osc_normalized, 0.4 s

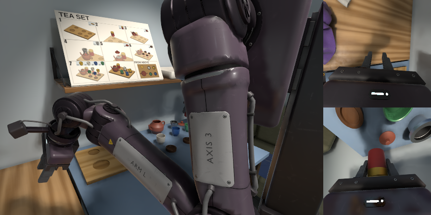R 482 -588 102, 48 -33 -82, 56 83 0, 50. L 413 345 190, 45 24 -86, 87 -34 36, 30. Base. Camera -45 486 502, 55 -78 -31, -81 -59 5

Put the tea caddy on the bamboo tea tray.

[-0.136, 0.449, 0.038, 0.003, -0.001, 0.178, 0.21, -0.001, 0.002, 0.000, 0.000, 0.000, 0.000, 0.46, 0.000, 0.000, 0.000]
